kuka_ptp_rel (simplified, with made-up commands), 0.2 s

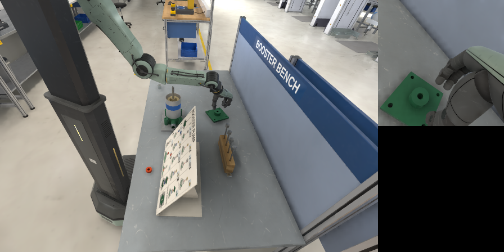R joints 70 26 63 25 -61 -38, 386 -561 109, 4 7 -100, 79 -61 -1, 55, tips 19 19 149, 30 94 150, 8 94 150, -13 48 80. Torso joints 841. Base. Camera -569 -734 808, 68 26 -68, 40 -92 4

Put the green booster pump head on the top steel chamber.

PTP_REL {A1 -0.66, A2 1.26, A3 -5.55, A4 0.72, A5 4.30, A6 -1.51}
GRIP(56.0)
